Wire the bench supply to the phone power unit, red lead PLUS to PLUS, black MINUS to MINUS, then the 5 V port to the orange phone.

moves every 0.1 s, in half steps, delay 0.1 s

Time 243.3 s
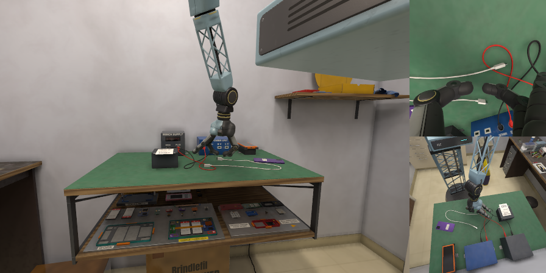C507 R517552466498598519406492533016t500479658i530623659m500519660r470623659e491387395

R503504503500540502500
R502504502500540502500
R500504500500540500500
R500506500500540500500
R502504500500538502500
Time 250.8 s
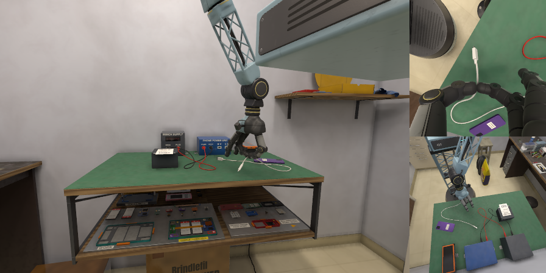C507 R546547439497600506434494575000t500487658i530595676m500507661r470595676e495382396

R544512456498460502500e491534512
R543514460498460500500
R543514460498462498500
R543516462498462498500
R543516462498460498500
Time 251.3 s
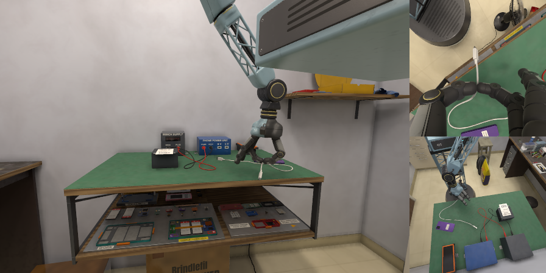C507 R557550427495600503412494547000t500487658i530595676m500507661r470595676e493390399

R543516462498460498500e482554508
R543518460498460498500
R542526458498462498500
R541542452498464498500
R538556447500468498500e481604510
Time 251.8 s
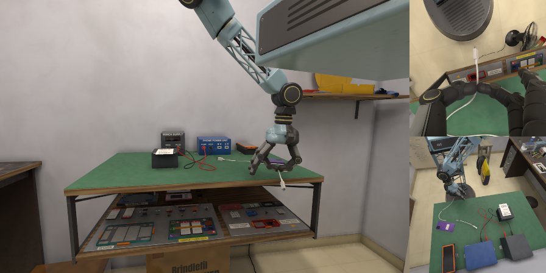C507 R569556416496600500401496510000t500487658i530595676m500507661r470595676e489409403

R527570451500478498500e481616504
R515580458500488500500e483610503
R507584475500494500500t500505497m500491495
R504582491500496500500m500490494
R501574506t500506497
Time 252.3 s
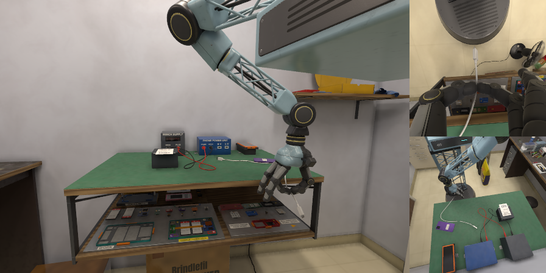C507 R574576406497600500400497495000t500487658i530595676m500507661r470595676e486436405

R499564514t500506496m500489493e507556506
R497550514
R498534510
R499520506m500489494
R499510504t500504498i500499500m500492496r500499500
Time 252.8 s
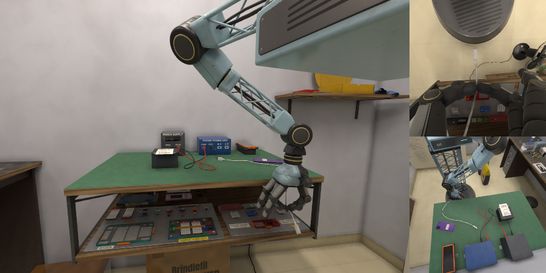C507 R574590408497600499400497494000t500487658i530595676m500507661r470595676e488445406

R500504502t500503498i500502499m500494496r500502499
Ri500504498r500504498
R500500498i500506497r500506497
Ri500505497r500505497
Ri500504498r500504498
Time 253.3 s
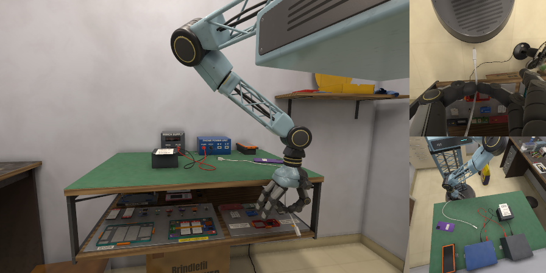C507 R574590409497600500400497494000t500487658i530599674m500507661r470598674e488446406

Rm500494497r500503499
Ri500502499
hold
Rt500501498i500504498m500497497r500503498
Rt500494500i500512493m500507499r500513492
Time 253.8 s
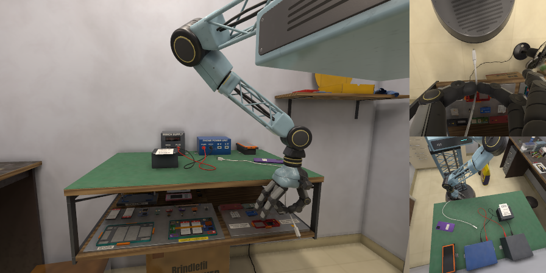C507 R574590409497600500400497494000t500487658i530602673m500507661r470602673e488446406

Rt500488500i500516489m500515499r500516489
Rt500487501i500516489m500517500r500516489
Rt500491500i500513490r500512490
hold
hold
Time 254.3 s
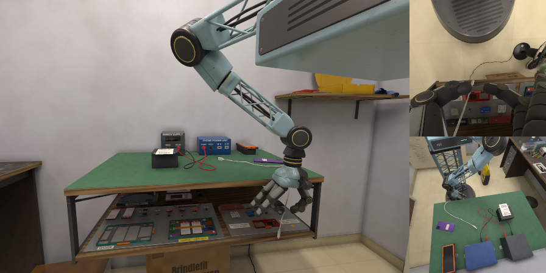C507 R574590409497600500400497494025t500474658i530623658m500523660r470622659e488446406

Ri500502498r500503497
Rr500503497
Rr500503497
Ri500503497
Rr500503497
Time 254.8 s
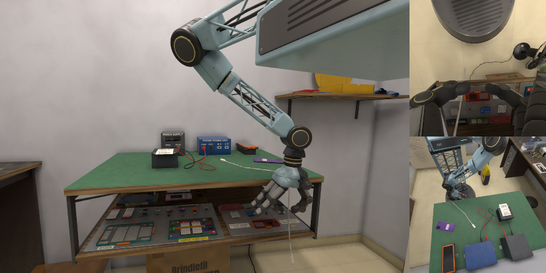C507 R574590409497600500400497494028t500473658i530623659m500524660r470619662e488446406

Rr500506494
hold
R501498496r500507494
R500498492
R499496484r500503497
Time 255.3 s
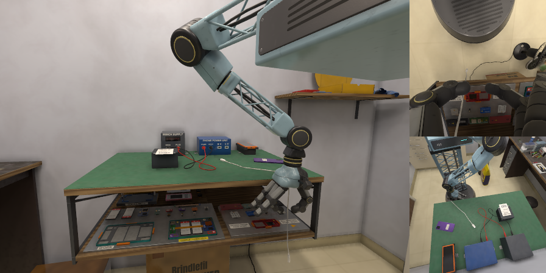C507 R574590408497600500400497494028t500473658i530622659m500524660r470619662e488446406

R498494479r500503497
R500494480
R501496486r500505496
R500498490
R499498494
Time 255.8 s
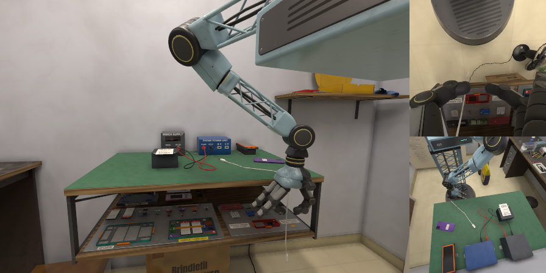C507 R574589404497600500400497494028t500473658i530622659m500524660r470622660e487446404

Rr500501499
hold
hold
hold
hold
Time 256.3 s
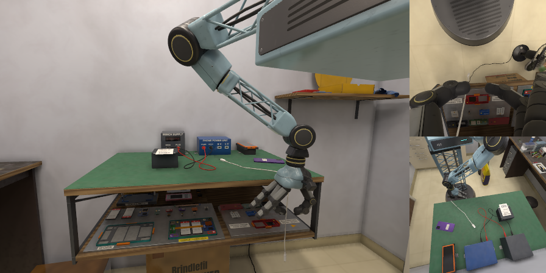C507 R574589403497600500400497494028t500473658i530622659m500524660r470625657e486446404

hold
hold
hold
hold
hold
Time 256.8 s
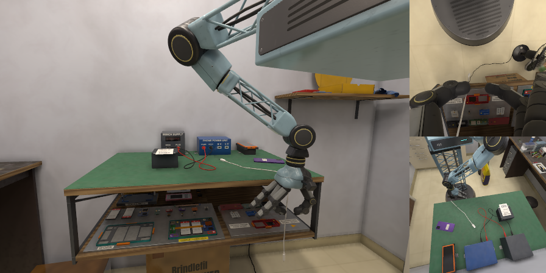C507 R574589403497600500400497494028t500473658i530622659m500524660r470625657e486446404

hold
hold
hold
hold
hold
R498476500500498500500t500502500i500502498m500498500e490486490
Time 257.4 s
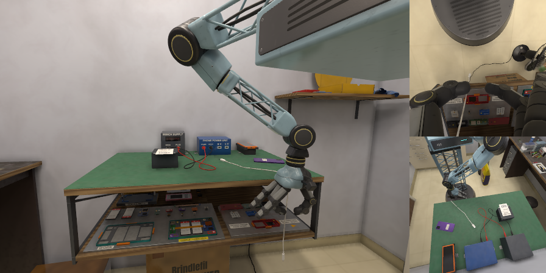C507 R574589403497600500400497494028t500473658i530622659m500524660r470625657e486446404

R496448499500494500500t500501500m500499500e488462487
R494418501500492500500t500505498i500501499m500492497r500497503e484432486
R491402504500490500500t500501500i500503497m500499500r500499500e487410483
R485394511502488500500m500499500e485398474
R475396521504486501500t500506497i500501499m500491496r500498502e487392466
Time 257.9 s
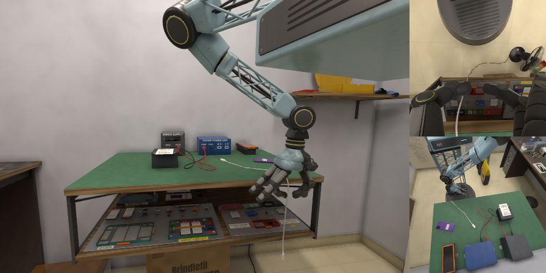C507 R572571404497600500401497488021t500476657i530621660m500520659r470623659e483433401

R463408537505484503500t500500501i500504496m500500501r500503497e490394463
R456418554505482503500t500502500i500504497m500498500e492400459
R450436569507482504500t500499502i500505496m500505503r500505496e494418462
R448452581509482504500i500505496e500436471
R448476591509484506500i500502498e504464489
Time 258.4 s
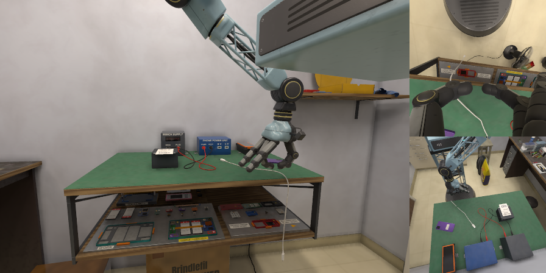C507 R562550417494600505404495473018t500478658i530624658m500519659r470622659e480407391

R450494598509484506500e506488501
R454504601509486506500e504504509
R454508599509486504500e506510511
R454510599509486504500e507512516
R454508599509486506500e510516521
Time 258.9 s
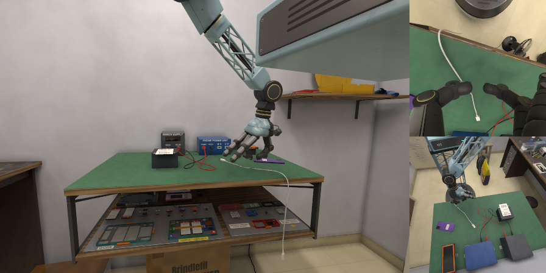C507 R549549442488599511409494459020t500477658i530625657m500521660r470625657e482403391

R454508599509486506500e511518523
R454508599511486506500e511520523
R454508599511486506500e513520525
R456508599509486506500e513526527
R454510599509486506500e516528530
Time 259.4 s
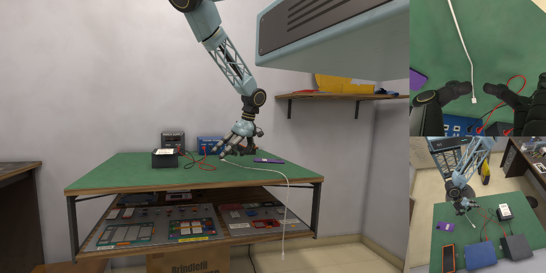C507 R536552471481597516416493446020t500477658i530625657m500521660r470625657e485409399

R455508595511486506500e518528530
R465506576509488504500e513524523
R476504556507492504500e509518516
R485502534
R492502519503498503500
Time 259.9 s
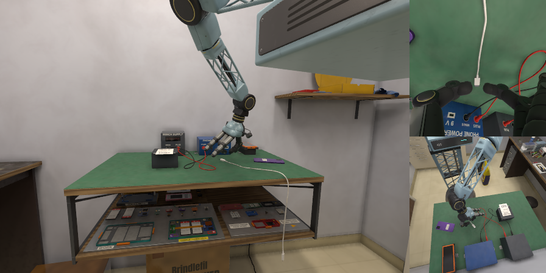C507 R528553489476595520421493439020t500477658i530625657m500521660r470625657e488414404

R496500509
hold
R500500500
hold
R500502500
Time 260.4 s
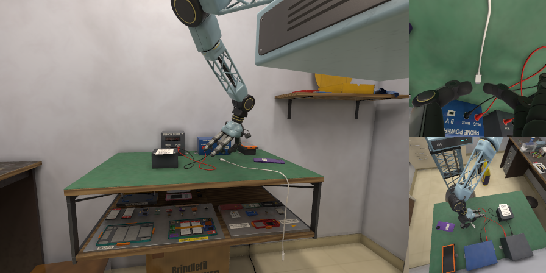C507 R527553490476595520422493438020t500477658i530625657m500521660r470625657e489415405

R497518497
R493536496
R493546496500502500500
R496544499
R498534498
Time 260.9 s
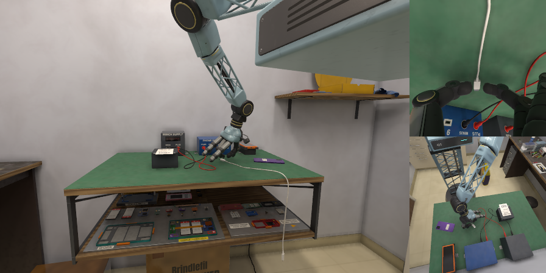C507 R526562489476595520421493439020t500477658i530625657m500521660r470625657e489420406

R498520500
R500510500
R502506500
hold
hold
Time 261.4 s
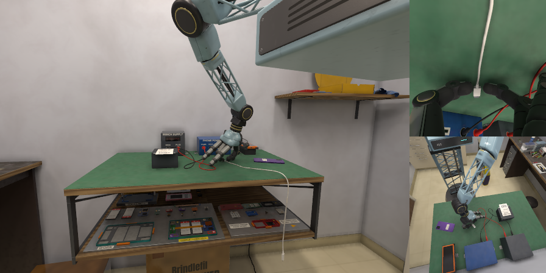C507 R526565490476595521421493439019t500478657i530625657m500521660r470625657e489422406

R500504498
Rt500498501
Rt500501501m500498500
R501504496t500504501m500495500
R503504497
Rt500504501m500495500
R501504496t500503501m500495500
Rt500503501m500495500
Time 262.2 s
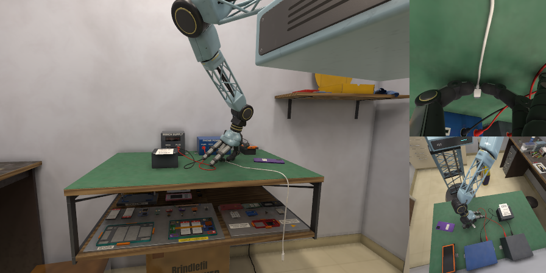C507 R526565489476595521421494439010t500482657i530625657m500515660r470625657e489422406

Rt500503501m500495500
Rt500503501m500495500
Rt500504500m500495500
Rt500502499i500498502m500496498r500498502
Rt500505497i500493506m500491495r500494505
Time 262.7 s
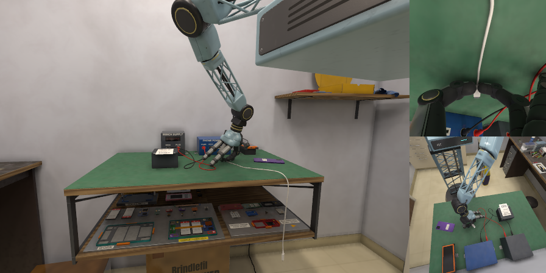C507 R526565489476595521421494439000t500486658i530625657m500509660r470625657e489422406

Rt500507496m500488492r500493506
Ri500493506r500493506
Ri500492506r500492506
Rr500492506
Ri500492506r500492506
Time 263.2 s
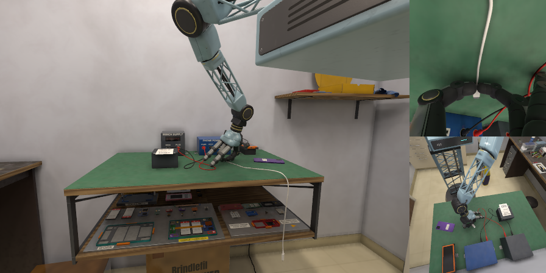C507 R526565489476595520421493439000t500486657i530620661m500509660r470617664e489422407

Ri500492506r500492505
hold
R502498500
R502492502i500492506r500495503e493502492
R503486505500502498500m500487492r500494503
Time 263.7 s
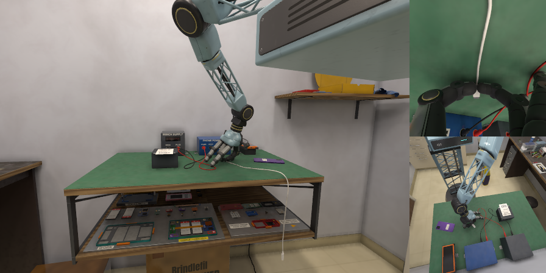C507 R526564489475595520421492439000t500486657i530618663m500509660r470605671e489422407

R503482507500504498500t500508496i500492505r500494503
R505476513500510498500t500505497i500492505m500491495r500496502
R510474522498516500500t500504498i500492505m500494497r500496502
R515472536496524499500i500492505
R521472547494530499500i500493504m500493497
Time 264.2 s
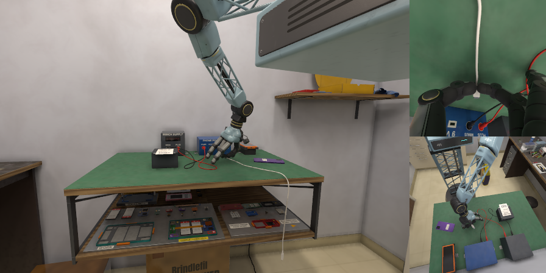C507 R527560492478595521417493444000t500486658i530606671m500508660r470599675e489419406

R520476551494530499500
R519482553496526499500t500505497m500492495r500499500
R518492549498522500500t500506497i500498501m500491495
R515498546498518500500t500507496i500498501m500490493r500498500
R514502542498516500500t500506497i500498501m500491495
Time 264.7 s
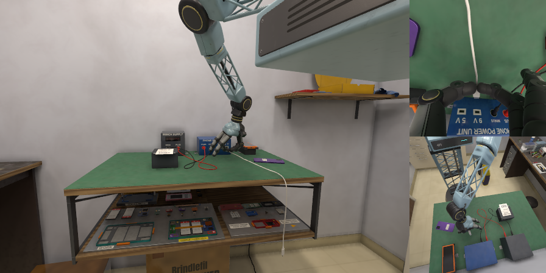C507 R533554506484596522406492468000t500486658i530599675m500508660r470596676e495419412

R514502542498514500500t500504498i500498501m500494497
R509502533500510500500t500505498m500492496
R507500524500508500500m500493496
R505500515t500506497m500492495
R502500511500504500500t500507496m500490494
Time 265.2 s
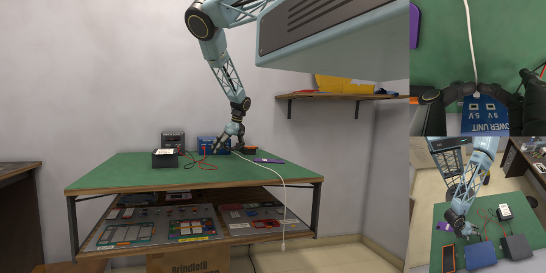C507 R535555513486597522403491477000t500486659i530597676m500508661r470596675e498421416

Rm500489494
Rt500508495m500488493
R500502502t500509495m500487492
hold
hold
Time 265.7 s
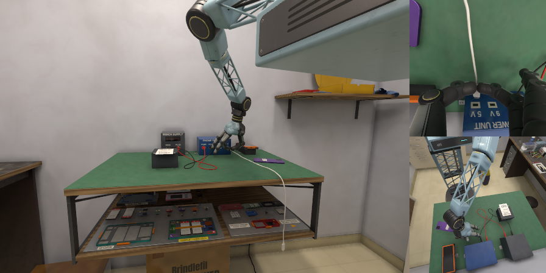C507 R536555515486597522403491477000t500486659i530597676m500508661r470597675e499422416

Rm500487492
hold
hold
hold
hold
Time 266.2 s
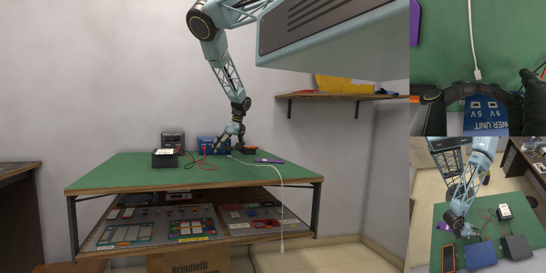C507 R536555515486596522403491477000t500488658i530597676m500505659r470597675e499422416

hold
hold
hold
hold
hold
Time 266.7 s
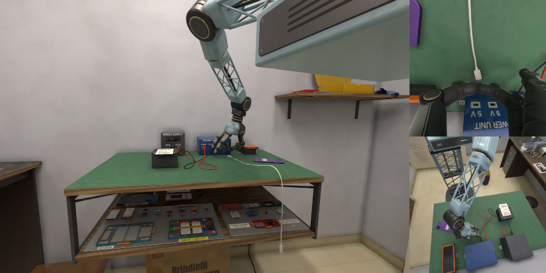C507 R536555515486596522403491477000t500488658i530597676m500505659r470597675e499422416

hold
hold
hold
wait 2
Ri500501499m500490494r500499501
Rt500502498i500510494m500498497r500509496
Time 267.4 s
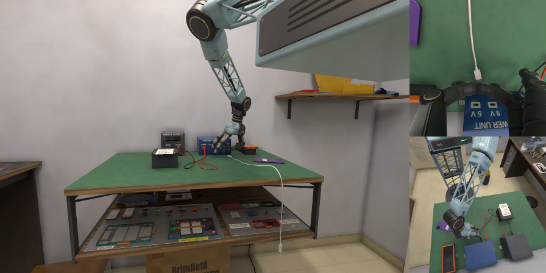C507 R536555515486596522403491477000t500488658i530597676m500505659r470597675e499422416

Rt500495500i500517490m500508500r500520488
Rt500492501i500516490m500513501r500524484
Rt500492501i500516489r500522484
Ri500514489r500513490
Ri500510492r500505496
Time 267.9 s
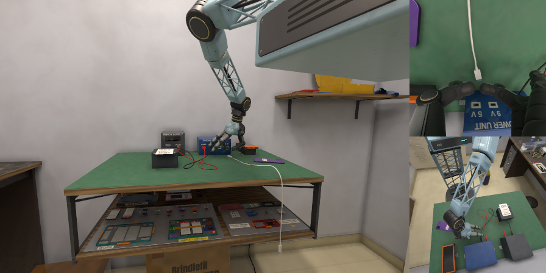C507 R536555515486597522403491478013t500481658i530617663m500517660r470621659e499422416

Rr500502499
R500502498498498500500
R504506493495492497500e496516499
R505512487493486496500e500516502
R504518482489478494500
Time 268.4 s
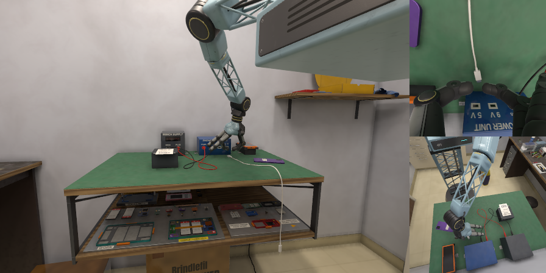C507 R536556514487597519403492475016t500479658i530625657m500519660r470625657e499424416

R506520481487476493500
R508526481487476493500
R506528483489482496500
R504526491495490497500
R503522497498496500500
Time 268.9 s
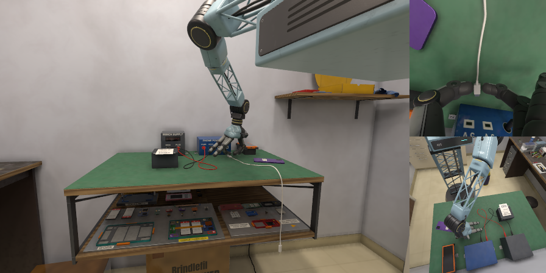C507 R538562509489599507409493458016t500479658i530625657m500519660r470625657e500430418

R500516498
R500510500
R498506500
hold
hold
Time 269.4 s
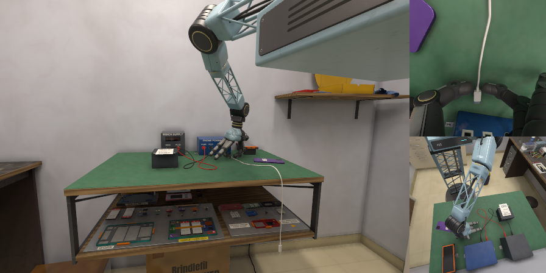C507 R538565509489599507410493458016t500479658i530625657m500519660r470625657e501431419

R498506498t500503500m500497500
Rt500505500m500495500
Rm500495500
R498504498m500495500
Rt500502501m500495500
Rt500502501m500495500
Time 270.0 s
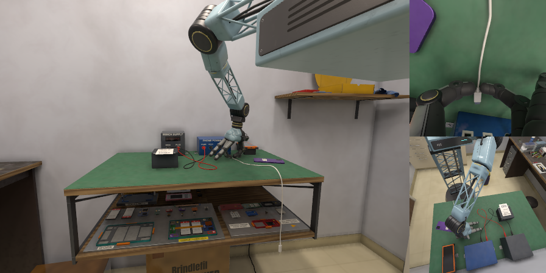C507 R538565509490599507410494457005t500484657i530625657m500513660r470625657e501431419

Rt500503501m500495500
Rt500503501m500495500
Rt500503501m500495500
Rt500504501m500495500
Rt500501500m500497499
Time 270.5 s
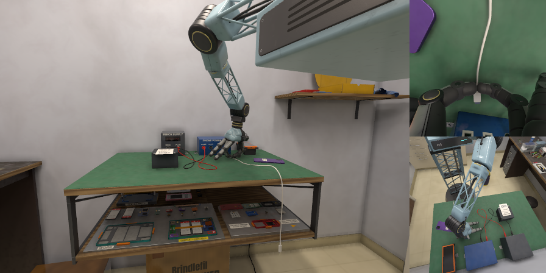C507 R538565509490599507410494458000t500487658i530625657m500508660r470625657e501431419

Rt500503498i500497502m500493496r500497502
Rt500506497i500493506m500490494r500493506
Ri500492506m500489493r500492506
Rt500506497i500492506r500492506
Ri500492506r500492506
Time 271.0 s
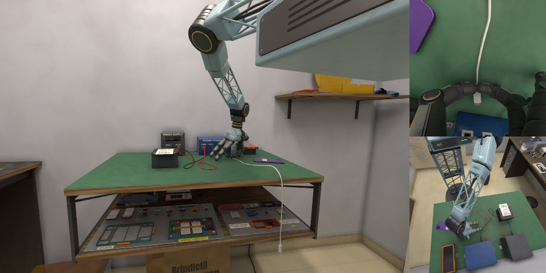C507 R538565509490599507410493458000t500487658i530618663m500507661r470618663e501431419

Ri500492505r500492505
R498500498i500492505r500492505
R498494498i500492505r500492505
R500486500i500492505r500492505
R500478502500502500500i500492505r500492505
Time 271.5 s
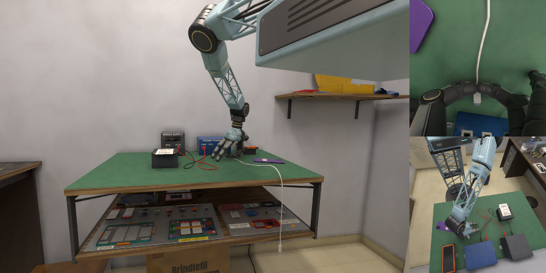C507 R538564508489599507410493458000t500487658i530609669m500507661r470606670e501430419

R499474504498508500500t500504498i500492505m500492496r500491504
R496472507498514500500t500503499i500492504m500494497r500495503
R492470517498522500500i500496502r500499500
R489470522498528502500t500503498i500499500r500502499
R489480522498524502500i500502499r500503498
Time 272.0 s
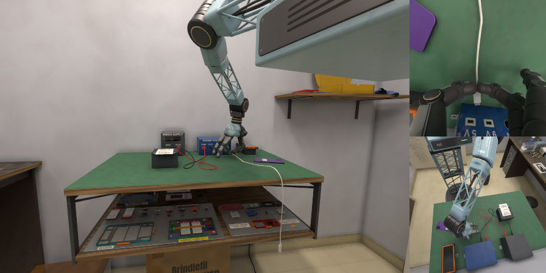C507 R537557511490599507405493469000t500487658i530598675m500507661r470598675e500427418

R492490519500516502500r500502499
R494494517500510500500m500493496
R497496514500508500500t500504497i500498501m500492495r500497502
Ri500497501m500491495r500495502
Rt500505497i500496502m500490494r500494503
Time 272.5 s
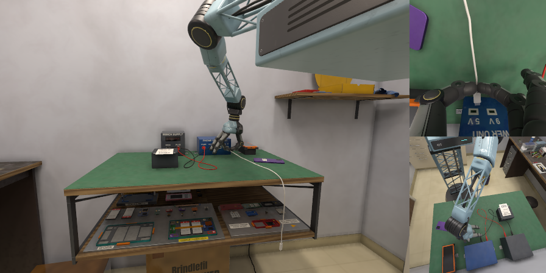C507 R535555513491599506403492478000t500487658i530600674m500507661r470601673e500428418

Rt500506497
Ri500498501m500489493
hold
Rt500508496i500501500m500487492r500497502
R503496507496512499500t500512493i500502499m500481487r500498501
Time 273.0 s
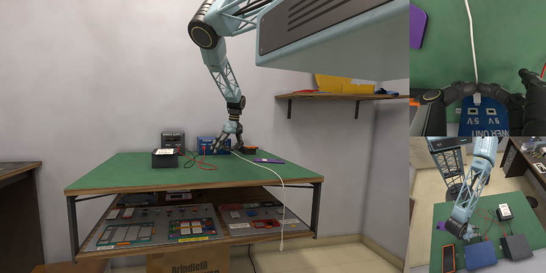C507 R535555514490599507403492477000t500487658i530595676m500507661r470600674e500428418

R505494507492514498500t500514491i500501500m500478484r500497501
R505494507491514496500i500499500m500477483r500496502
R505496507493514496500r500495502
R503496507496514499500i500498501r500494503
Rt500514491
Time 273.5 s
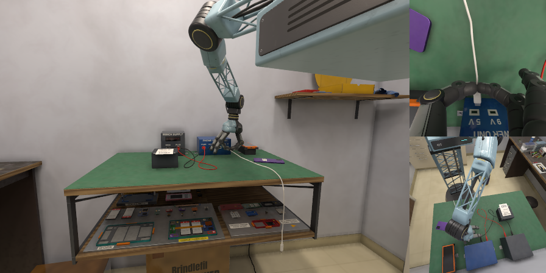C507 R535555513493600501402494481000t500488658i530596676m500507661r470601673e501429419

hold
Rr500494503
Ri500508496r500507496
Ri500513493r500513492
Ri500513493r500513492
Ri500513492r500513491
